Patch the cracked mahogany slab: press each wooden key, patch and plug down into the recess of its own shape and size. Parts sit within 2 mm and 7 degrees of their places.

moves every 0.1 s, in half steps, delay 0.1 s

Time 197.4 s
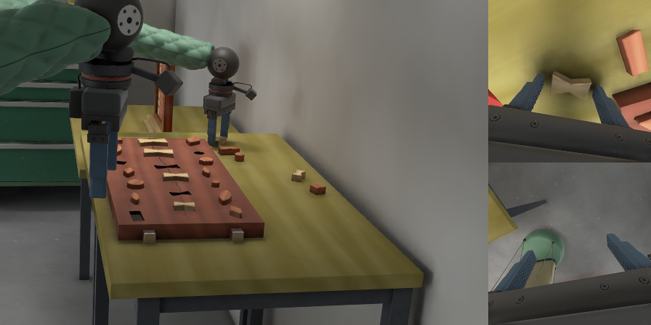C516 R462586508500600500505500400110e373562424 L495648797500600500462500407076e371570813

L499496497500500500460
L499496497500500500490
L498496499500500500490
L498496499500500500490
hold
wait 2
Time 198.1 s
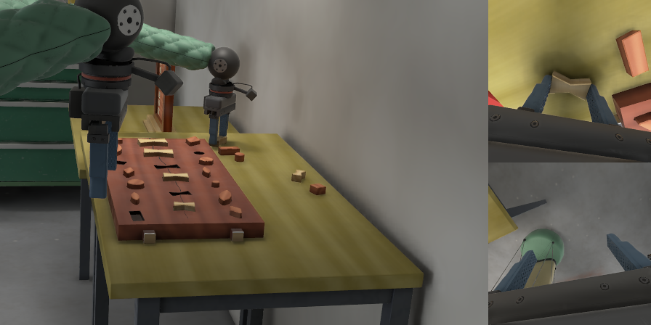C516 R462586508500600500505500400110e373562424 L495648797499600500462500407054e372570813

hold
hold
hold
L496494500
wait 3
L499484497
L499468495
L493450484501506498500
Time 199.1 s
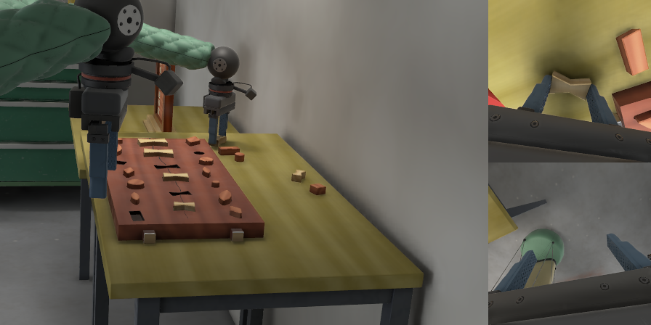C516 R462586508500600500505500400110e373562424 L495647797499600500462500407054e371570813

L487440467500512500500
L478434441500518500500
L472440420500522500500
L468454403500526500500
L467468396499526502500
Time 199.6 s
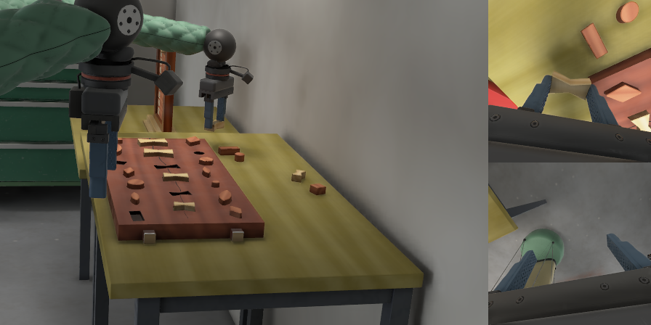C516 R462586508500600500505500400110e373562424 L491633787500600500452501412054e368568813

L467484393499526502500
L464492390498526499500
L465496392498526499500e520498498
L466496395499526502500e527496497
L465496392499526502500
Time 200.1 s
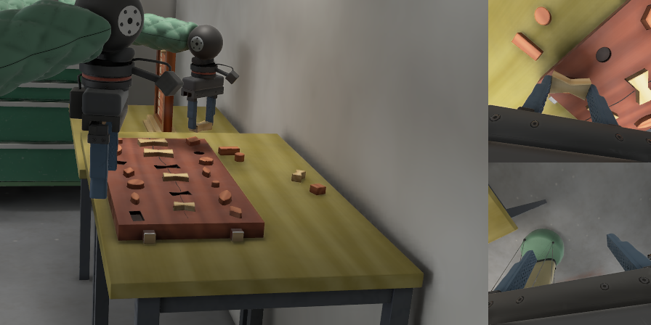C516 R462586508500600500505500400110e373562424 L483629760500600500433500426054e368568813

L464498394500526500500
L464498394500526500500
L465498392500526500500
L466502395497524501500
L466504395497526501500e559506486
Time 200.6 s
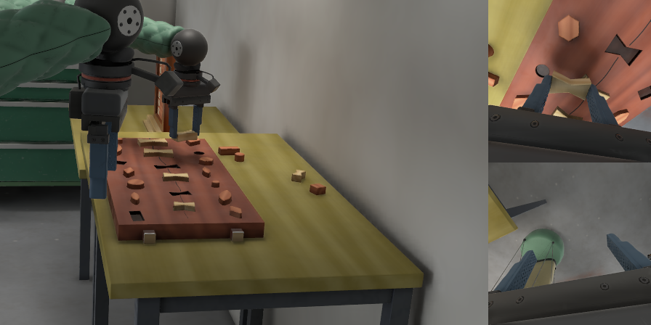C516 R462586508500600500505500400110e373562424 L475629733500600501418501443054e377569812

L468506410499524502500e556502486
L475506430500522500500
L484508456498516499500
L490508473498512499500
L494504490
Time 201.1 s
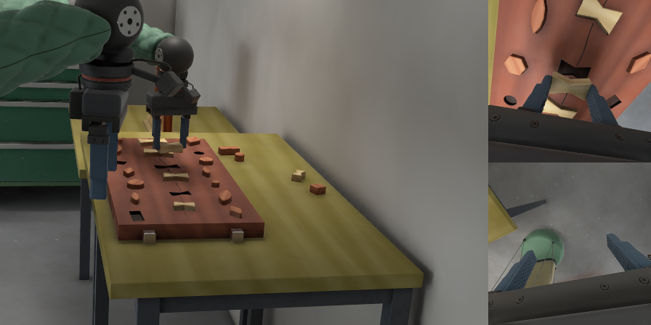C516 R462586507500600500505500400110e373562424 L468631712500600500408500460054e387570809

L497500498
hold
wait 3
L499500502
hold
hold
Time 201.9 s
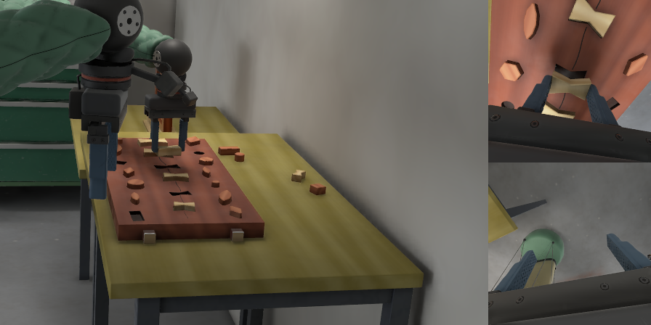C516 R462586507500600500505500400110e373562424 L468632710500600500407500463054e388570809

L499498502
hold
L497500501
L497512501
L497524501
L497528501
L499526502
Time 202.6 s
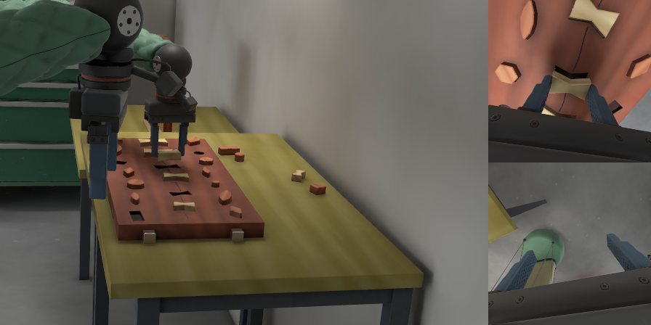C516 R462586507500600500505500400110e373562424 L468636710500600500407500463054e388571808

L499520502
L497518501
L497522501
L497530501
L497532501
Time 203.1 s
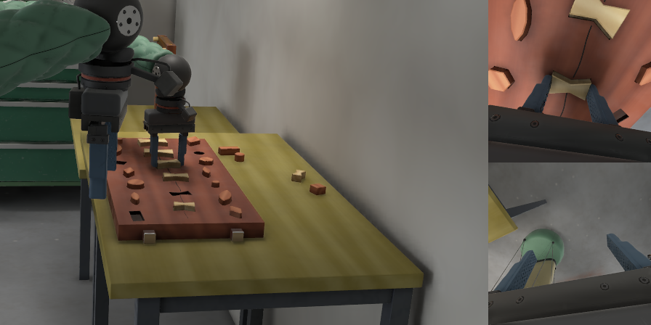C516 R462586507500600500505500400110e373562424 L468641710500600500407500463054e389573808

L499534502
hold
hold
L497516501
L497500501500500500500
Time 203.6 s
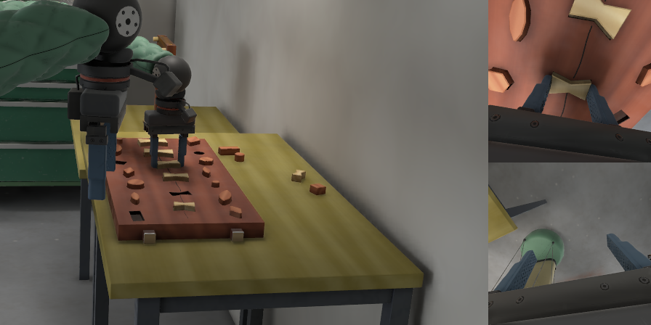C516 R462586507500600500505500400110e373562424 L468642710500600500407500463054e389573808

L497496501
hold
hold
hold
hold
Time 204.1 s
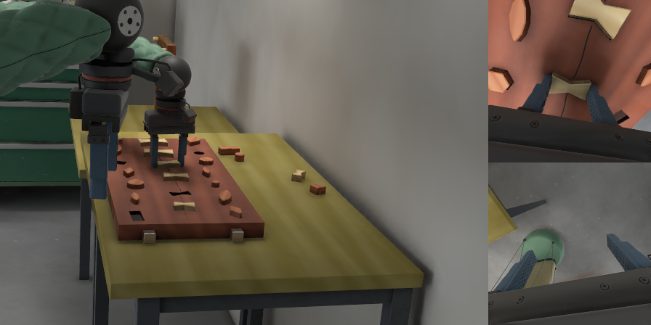C516 R462586508500600500505500400110e373562424 L468642710500600500407500463054e389574808

hold
L499498502
L499500502500500500513
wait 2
L497500501
L497498501
L497486501e504494500
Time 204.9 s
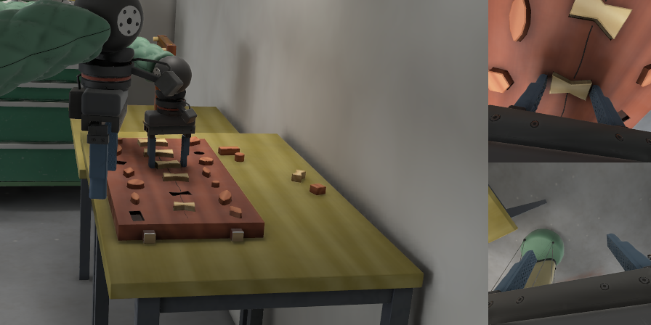C516 R462586507500600500505500400110e373562424 L468642710500600500407500463067e389574808

L499472502e508486498
L505454503
L518450506500500500495
L555462513500492500500
L589486521500484500500
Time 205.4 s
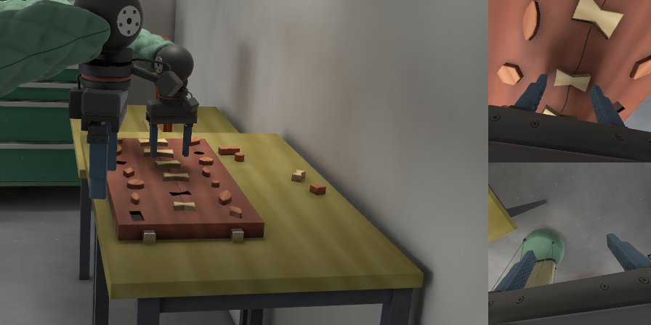C516 R462586507500600500505500400110e373562424 L469634711500600500407500463067e390571808

L610496529500474500500
L612500530500468500500e566502473
L613498528500464500500e566498473
L610496526501464498500
L609496528501462498500
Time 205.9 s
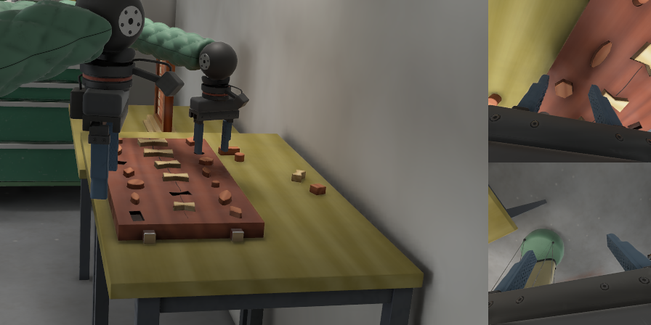C516 R463586508500600500505500400110e373562424 L496633717499600500418499443062e403571803

L610498529501462498500
L610500529499464497500
L610500526501464498500e571506458
L611500527501462498500e576500452
L609502528501462498500
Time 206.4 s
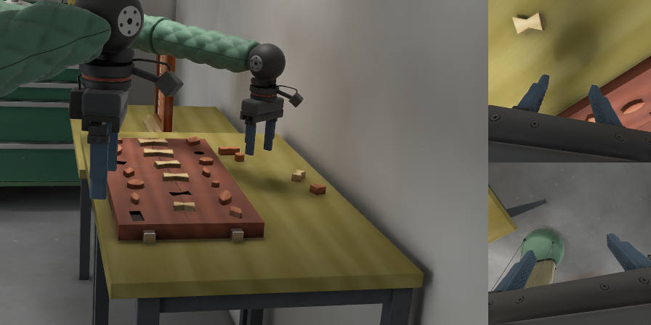C516 R462586508500600500505500400110e373562424 L524633724499600500440499420062e419572795

L592508525501466498500
L570508519501468498500
L546510513501476498500
L526508508501484498500
L509504505499492497500
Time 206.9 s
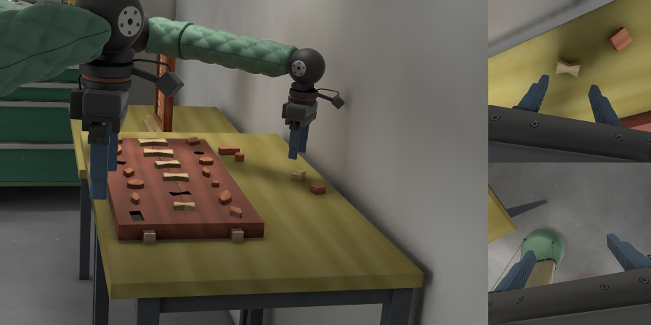C516 R462586507500600500505500400110e372562424 L546635729499600500466500406062e432573785

L501500503
hold
hold
L498512499
L498528499
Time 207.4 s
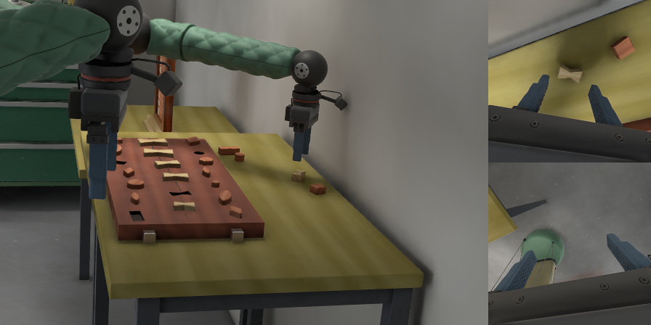C516 R462586507500600500505500400110e372562424 L547636730500600500469500405062e433574785

L497540501e517514487
L499542502
L499536502
L496526502
L496516502
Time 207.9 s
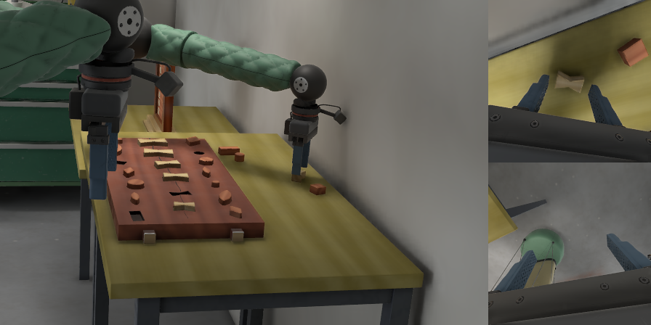C516 R462586507500600500505500400110e372562424 L548645729500600500469500405062e433577784

L499508502
L499502502
hold
L497498501502500501460
L497498501502500501460
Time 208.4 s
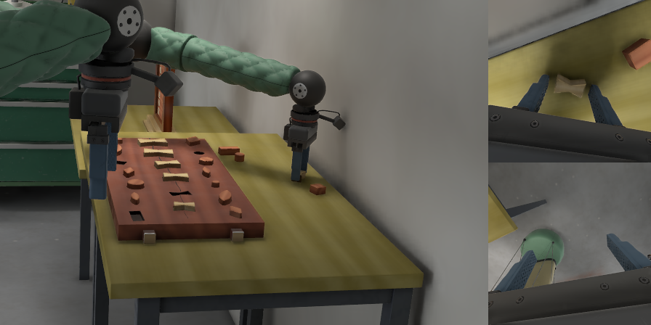C516 R462586507500600500505500400110e372562424 L547648729500600500469500405062e433578784

L499498502500500500460
L498496503498500499460
L497496501500500500490
L497498501500500500490
L499498502500500500490
